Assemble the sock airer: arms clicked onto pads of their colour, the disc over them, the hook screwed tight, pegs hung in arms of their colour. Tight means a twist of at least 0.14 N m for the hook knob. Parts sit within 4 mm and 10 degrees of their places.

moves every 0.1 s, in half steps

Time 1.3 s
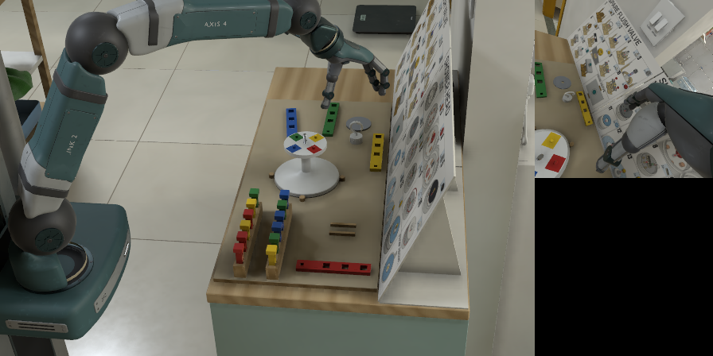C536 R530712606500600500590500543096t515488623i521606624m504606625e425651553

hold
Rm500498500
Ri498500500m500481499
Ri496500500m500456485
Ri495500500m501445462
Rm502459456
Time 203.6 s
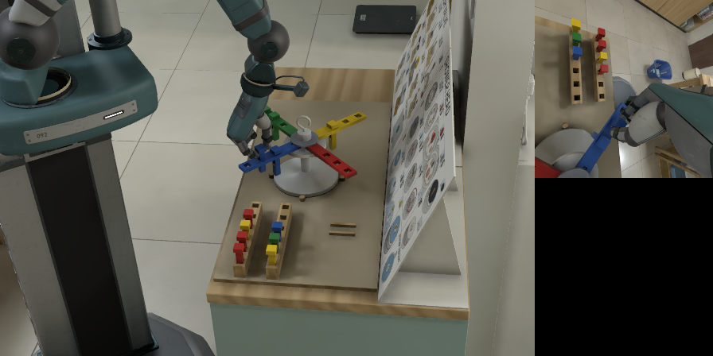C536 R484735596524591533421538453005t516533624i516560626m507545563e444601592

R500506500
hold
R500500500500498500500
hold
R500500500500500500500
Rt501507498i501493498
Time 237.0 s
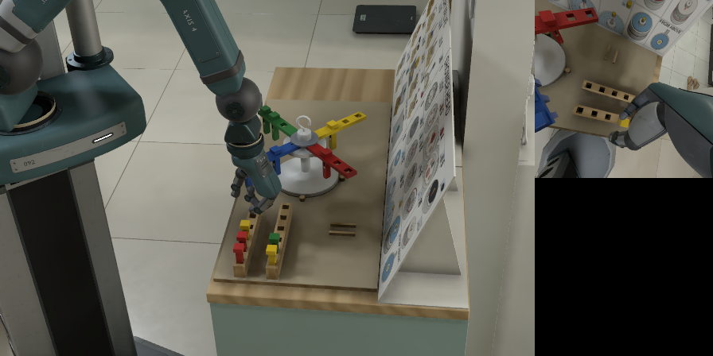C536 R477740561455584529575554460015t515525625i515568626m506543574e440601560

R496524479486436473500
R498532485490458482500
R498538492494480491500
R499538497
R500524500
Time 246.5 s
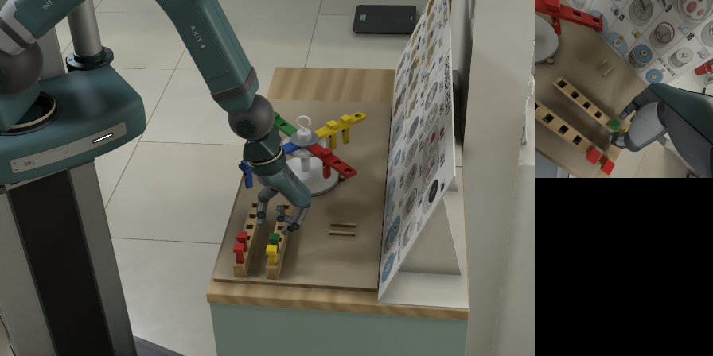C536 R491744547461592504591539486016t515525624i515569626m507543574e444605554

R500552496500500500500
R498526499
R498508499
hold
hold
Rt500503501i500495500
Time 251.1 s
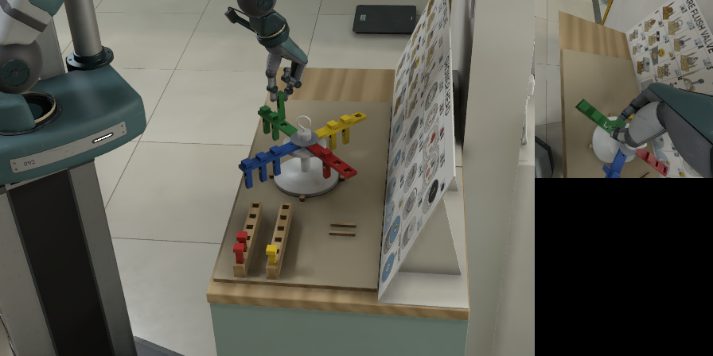C536 R495723628476595480580531551005t516532624i517559626m507545563e433599593

R504512498
R503510499
R504510498
R503512499
R500514500
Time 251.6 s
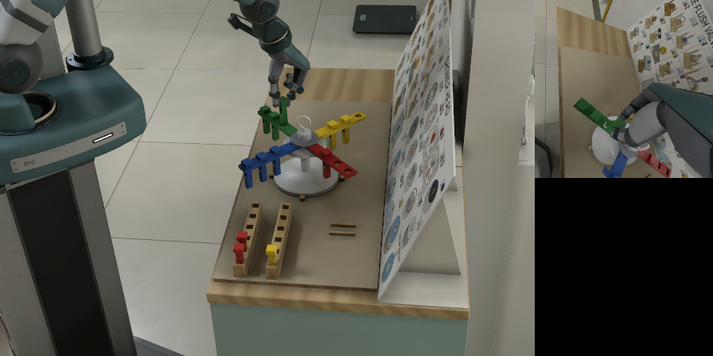C536 R496726627476595480580531551005t516532624i517559626m507545563e435601593

R498520499
R498530499
R500536500
R500538500
R499528502
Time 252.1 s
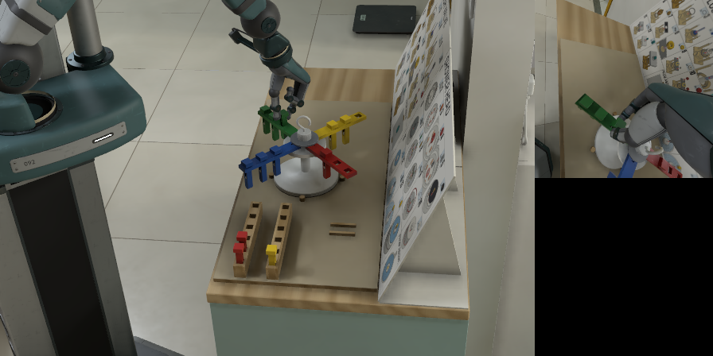C536 R496735627476595480580531551005t516532624i517559626m507545563e439605595

R500514500
hold
R498500499
hold
Rt501505499i500495499
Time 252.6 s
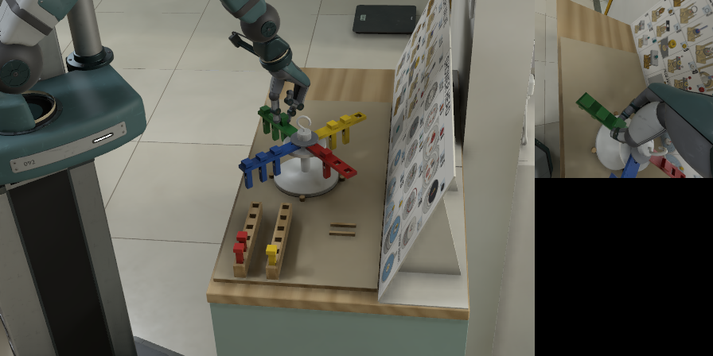C536 R496736627476595480580531551005t516532624i516559626m507545563e440606596

Rt499500500i500499500
Rt500498500i500502500
Rt500496500i500504500
Rt500493499i499510499m500500502
Rt500493500i499510499m500500504
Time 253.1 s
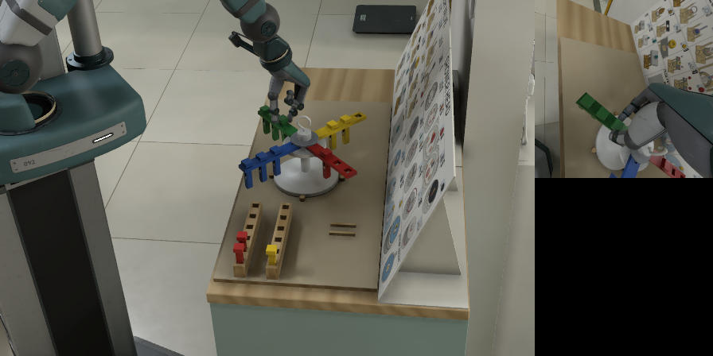C536 R496736627476595480580531551014t515526624i516565625m507545564e440606596

Rt500498500m500499504
Ri500501500m499498508
Rm499499507
hold
R500492500
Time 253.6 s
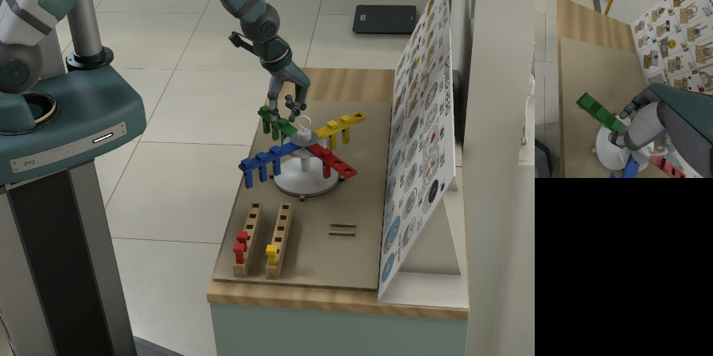C536 R496736627476595480580531551016t516525624i516569625m506543573e440606596

R500480500m500500502
R499464497500502500500
R497452493
R492446471499506502500
R484444438499512502500
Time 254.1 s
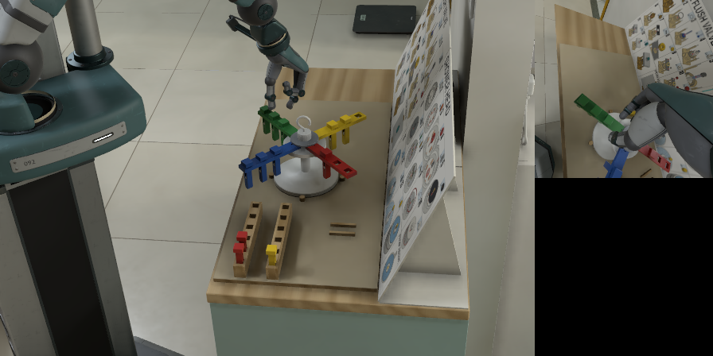C536 R495724623475595481582531548016t516525624i516569625m506543574e435600592

R478454409500520504500
R471476386500524504500
R470494374500528504500
R470500369499530506500
R468500368499532506500
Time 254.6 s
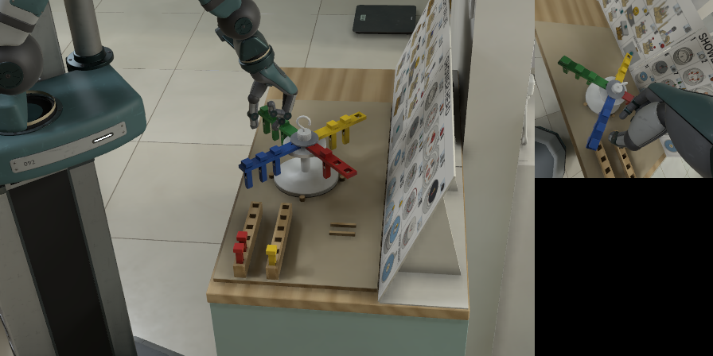C536 R487720594468594488590534527016t516525624i516569625m506543574e427591578

R469500366500534504500
R469500364500538504500
R467500363500540504500
R468512368500538504500
R471528375500536504500
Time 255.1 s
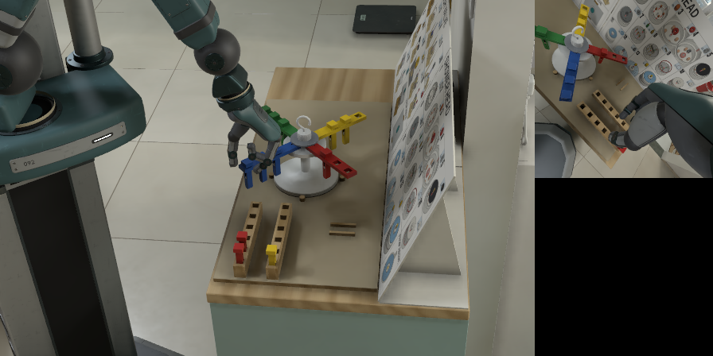C536 R478721561463593501593537495016t516525624i516569625m506543574e422588564

R478556398500528504500
R485586432501518503500
R491600462499510502500
R495598481
R497580493
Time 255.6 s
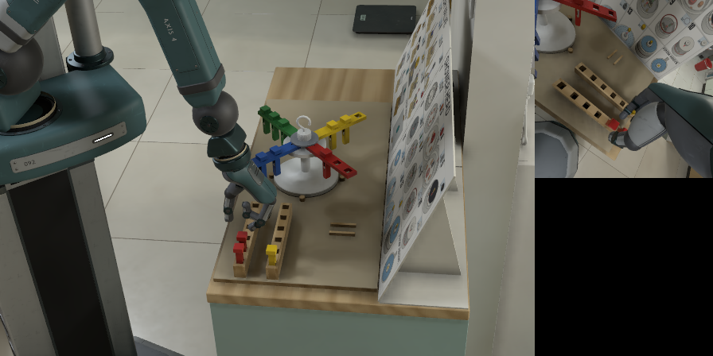C536 R475743549461592506590540484016t516525624i516569625m506543574e438599555

R497558498
R498534499
R501514498
hold
hold
hold
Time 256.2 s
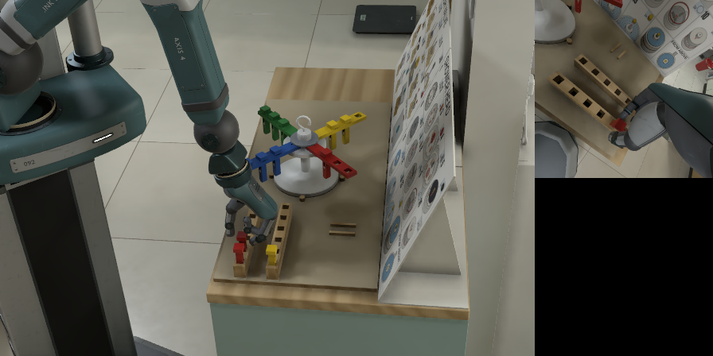C536 R475749549461592505591539484016t516525624i516569625m506543574e444605553

Rt499505500i499496500
hold
Rt500505500i500496500
Rt500504500i500495500
Rt500504500
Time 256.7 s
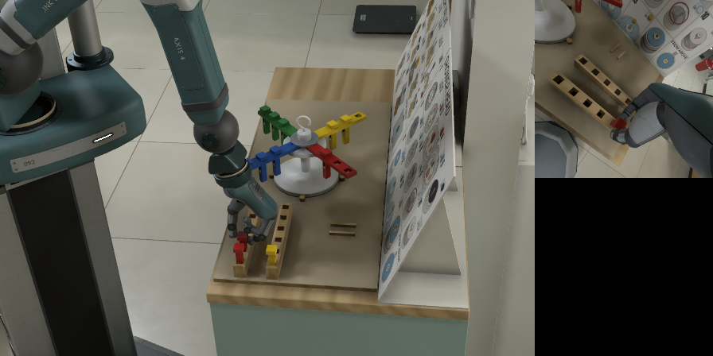C536 R475749549461592505591539484007t515531624i515564625m506543574e444605553

Rt500504500i500495500
Rt500501500i500498500
Rt501505498i501495498m500500499
Rt501508497i502491497m500500497
Rt501510497i502491497
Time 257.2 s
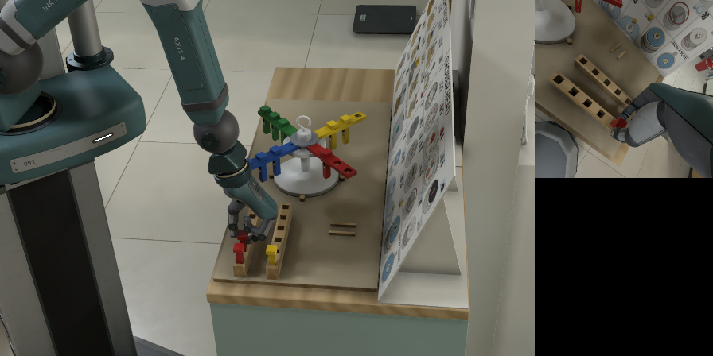C536 R475749549461592505591539484004t515533624i516561625m506543573e444605553

Ri501491497m500500497
Rm500500497
R498500499500500500500m500500497
Rm500500497
R500490500
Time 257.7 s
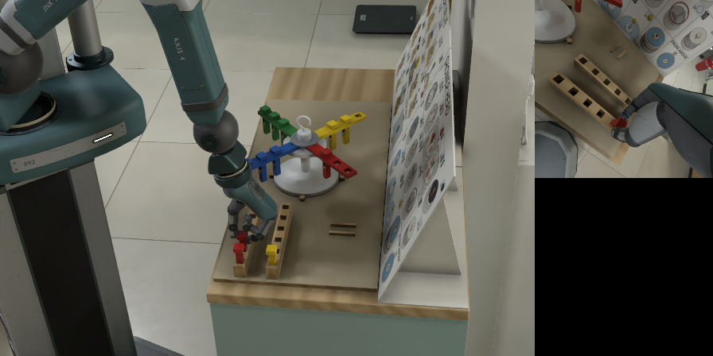C536 R475749549461592505591539484004t515533624i516561625m506543568e444605553

R500470500m500500497
R499458502
R499460502i501492498m500500497
R510464511500494500500
R528462527498482499500m500501497
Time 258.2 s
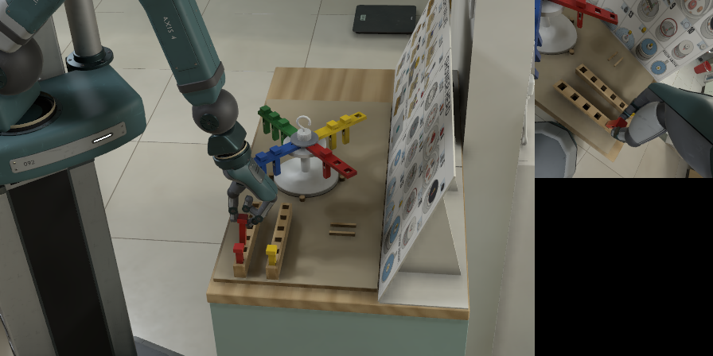C536 R477739550462592504591539487004t515533624i516561625m506544565e437599555

R548462548497472501500
R565464566496464500500
R575466576497460498500
R578468580495458497500
R575468581495460497500
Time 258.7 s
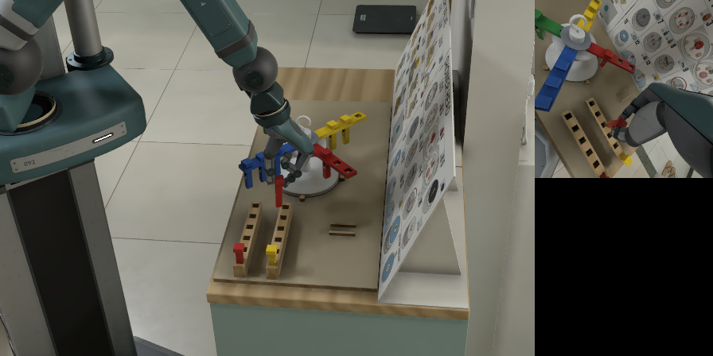C536 R495730567465593486591537518004t515533624i516561625m506544563e437598565

R575468581495462497500
R573470580495464497500
R571472576495466497500
R560476567497472498500
R546480552497480498500
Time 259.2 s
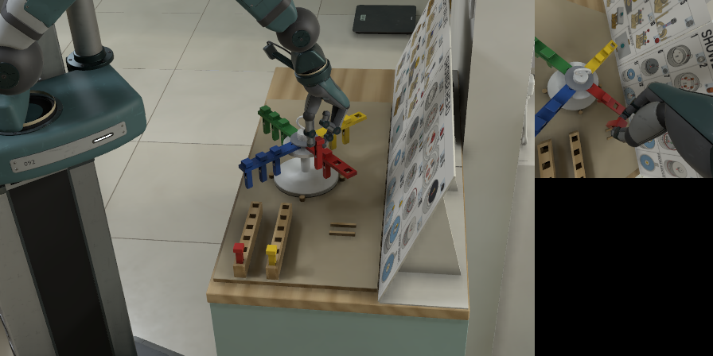C536 R513723586472592473582537543004t515533624i516561625m506544563e442602575

R528488531499488497500
R511494513
hold
hold
hold
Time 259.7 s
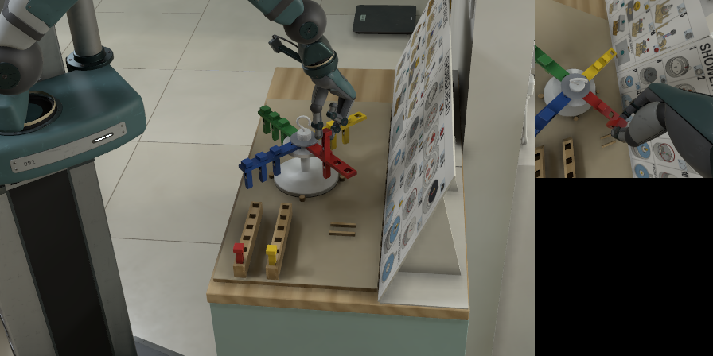C536 R516721588474592472581537545004t515533624i516561625m506544563e443603577

R506502509501498498500
R513504517500494496500
R518504520500494496500
R517504518500496496500
R511508509
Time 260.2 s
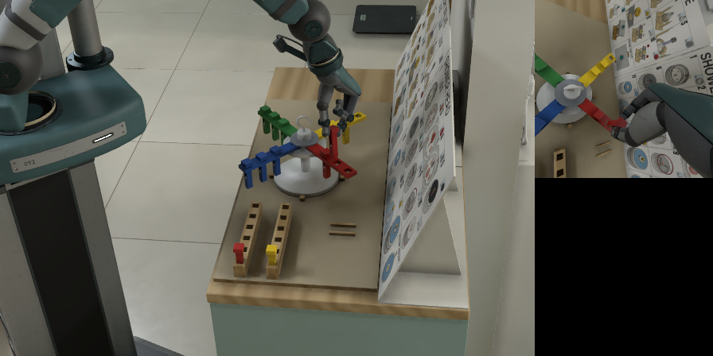C536 R520723592478593471581534548004t515533624i516561625m506544563e444605578

R506510501
R505510499
R504510498
R502510497
R502512497500502500500
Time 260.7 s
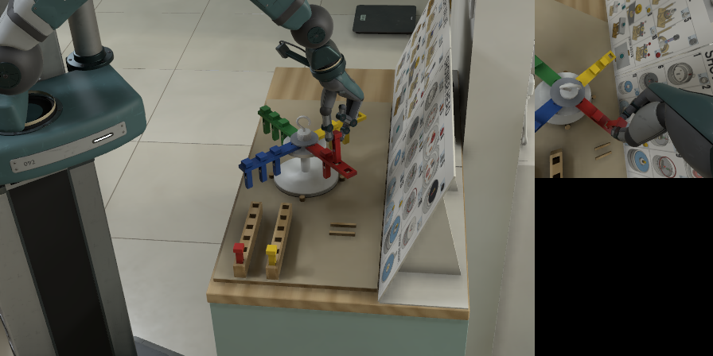C536 R521725592478593471581534548004t515533624i516561625m506544563e446607578

R502514497
R499516497
R499522497
R500532496
R500536496
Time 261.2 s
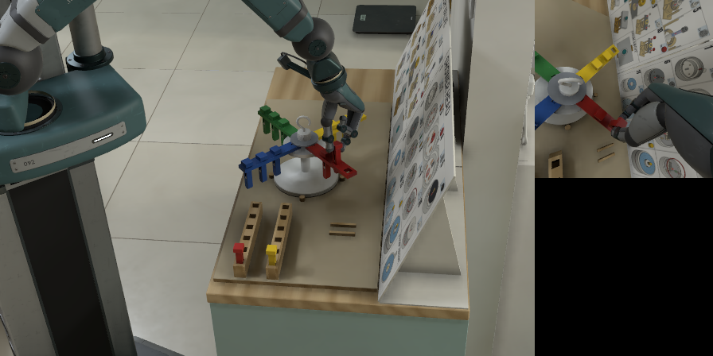C536 R521732591478593471581534548004t515533624i516561625m506544563e449610579

R500534496
R499520497
hold
hold
R500500500t501507498i501494498
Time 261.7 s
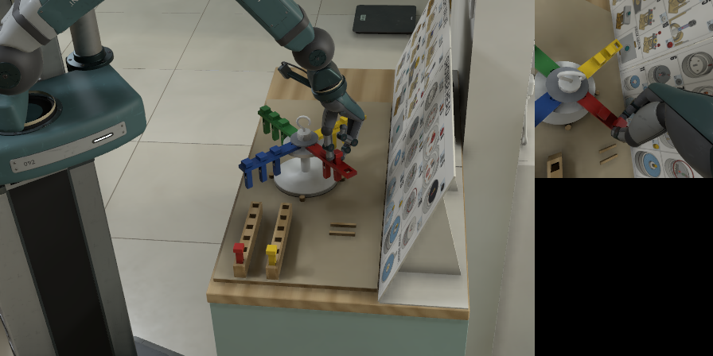C536 R521735591478593471581534547004t515533624i516561625m506544563e451613579

Rt500502499i500498499
Rt500499500i500501500
Rt500497500i500503500
Rt500495500i500505500
Rt500493500i500507500m500501503
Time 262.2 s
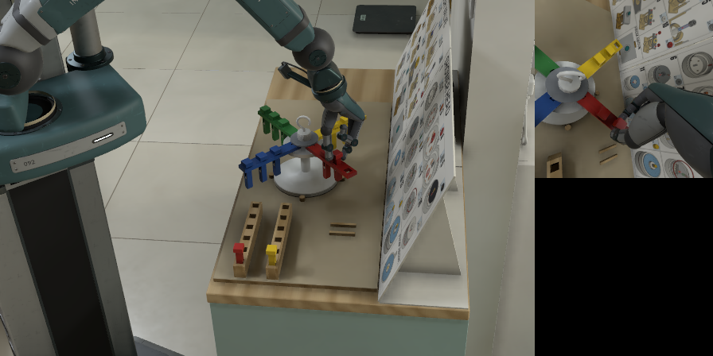C536 R521736591478593471581534547010t515529624i516565625m506545563e451613579

Rt500495500m500499504
Rm500498508
Ri500500501m500499508
hold
R500498500m500500502
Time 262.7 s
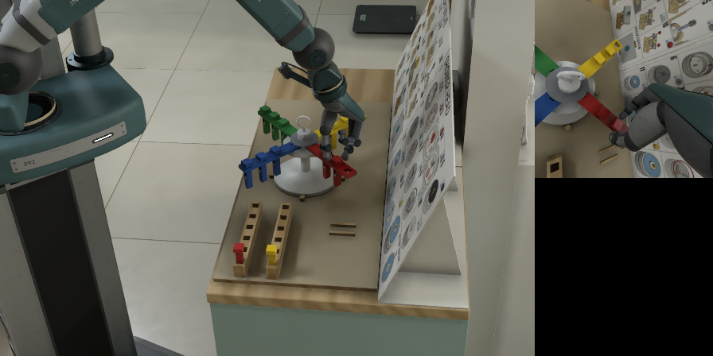C536 R521736591478593471581534547015t515525624i516569626m506543573e451613579

R500486500500502500500m500500502
R498476496
R489474479502506501500
R476482459501514503500
R459498433502524504500
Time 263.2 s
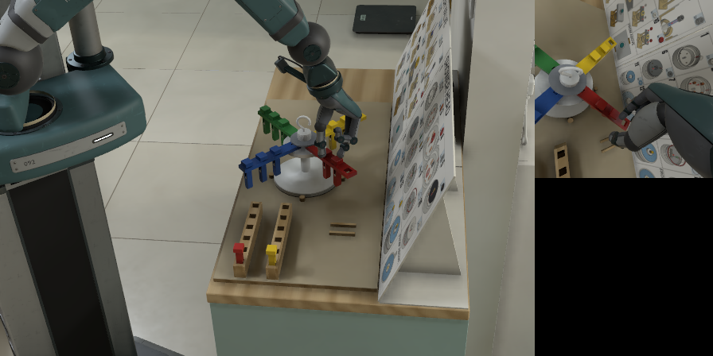C536 R518731585475593474584534542015t515525624i516568626m506543574e448609576

R448512409504532505500
R440518395504538505500
R436522390504542505500
R435524388504544505500
R434526385504544505500
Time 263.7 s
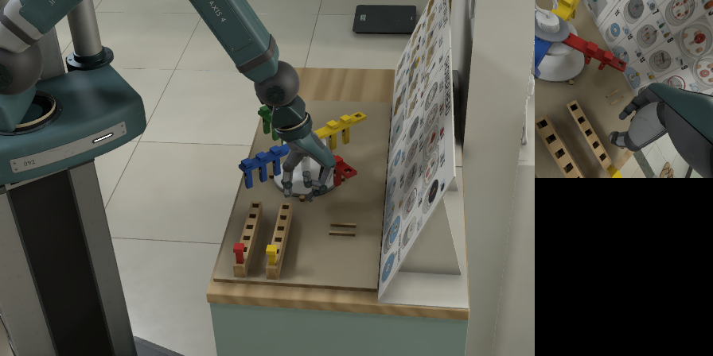C536 R501737558464593490593537510015t515525624i516568626m506543574e444604563

R437528389505544503500
R442530396503542502500
R455534421503530502500
R472538450501518503500
R485540474502508501500
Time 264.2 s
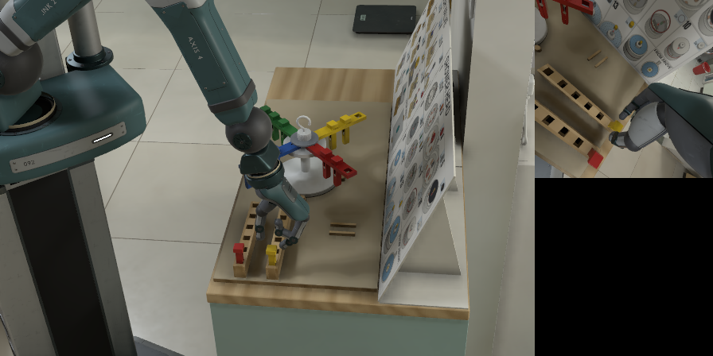C536 R489745539461592503591539485015t515525624i516568626m506543574e444606550

R496536488500504500500
R500524496
hold
R500500500
hold
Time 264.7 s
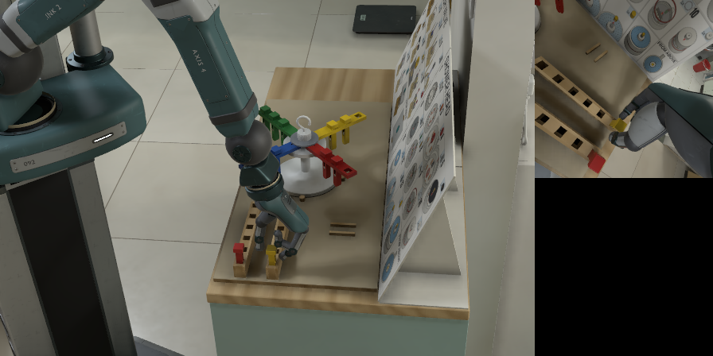C536 R489750539461592504591539484015t515525624i516568626m506543574e447610548

Rt500504500i500493499
hold
Ri500494500
Rt500503500i500496500
Rt500503500i500496500
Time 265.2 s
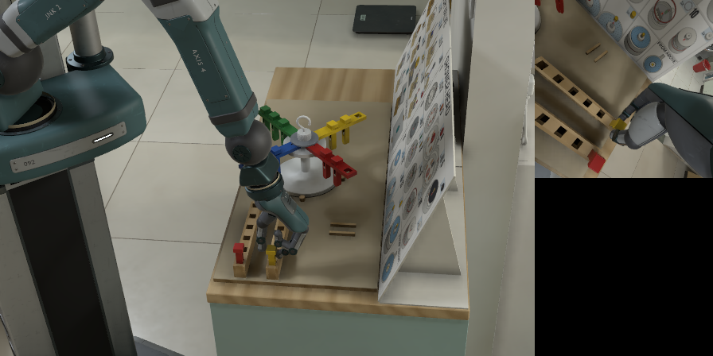C536 R489750539461592503591539484008t515529624i516561626m506543574e447610548

Ri501494500
Rt500501500i500497499
Rt500505498i501493497m500500498
Rt501510497i502490496m500500497
Ri501491497m500500497
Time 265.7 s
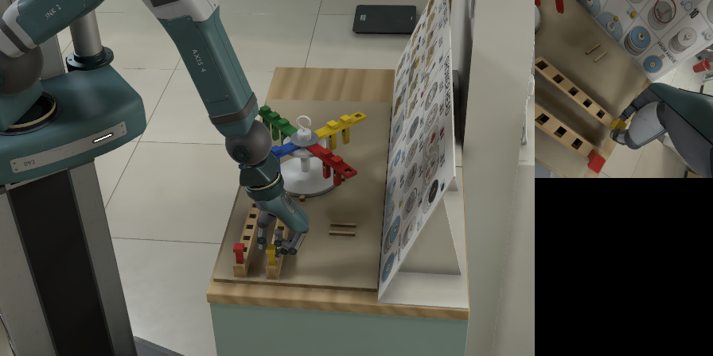C536 R489750539461592503591539484005t515530624i516558625m506543572e447610548

Rt501510498m500500497
Rm500500497
Rm500500497
Rm500500497
R498496499
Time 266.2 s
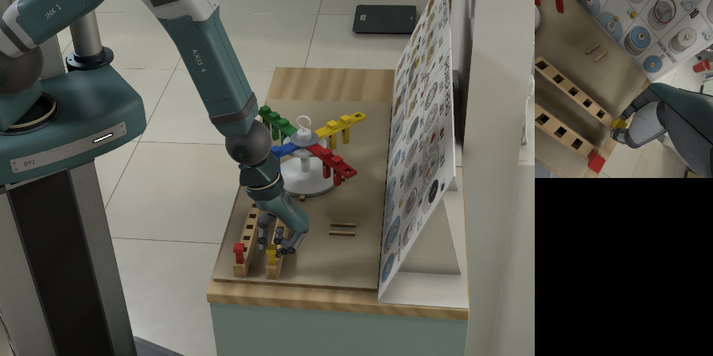C536 R489749539461592503591539484005t515531624i516559625m507544568e447610548

R498478499m500500497
R500454500
R499426502m500500497
R501406503500498500500
R510398518500494500500
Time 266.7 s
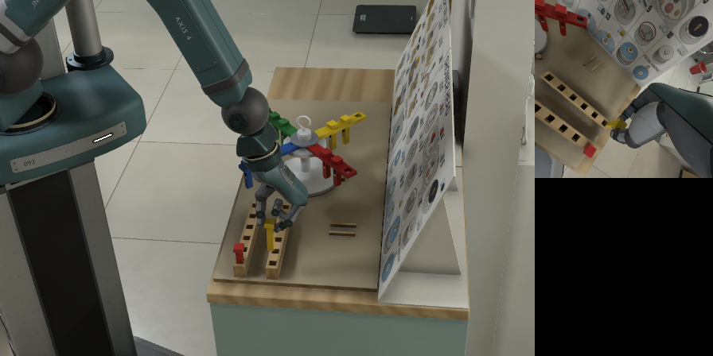C536 R490732539462592503591538485005t515531624i516559625m507544564e438600551

R521404539500488500500m500501498
R537430570500480500500
R551460597500472500500
R560486612500468500500
R563496619498468499500
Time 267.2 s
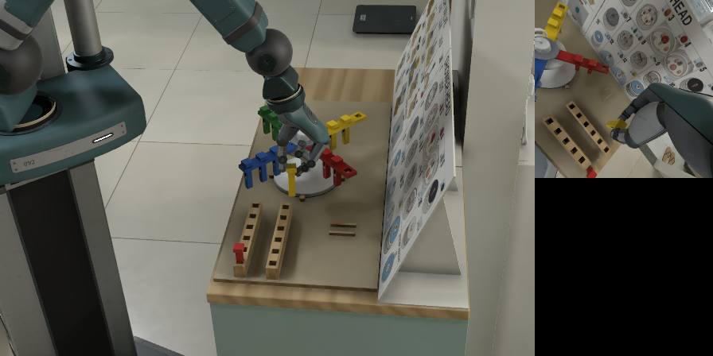C536 R501719561463593494593538505005t515531624i516559625m507545563e433595562

R564500621499470497500
R564502621500472496500
R562502620499474497500
R562502620499474497500
R562502620500476496500
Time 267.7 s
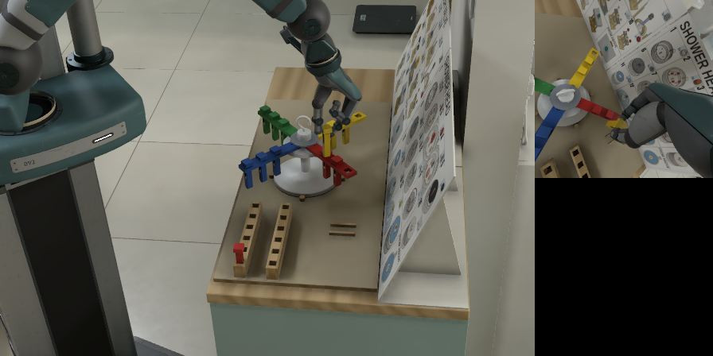C536 R518719591467593484589536529005t515531624i516559625m507545563e442603575

R562502620500476496500
R561502619500478496500
R560502616500480496500
R556502607500482496500
R549506593500486496500
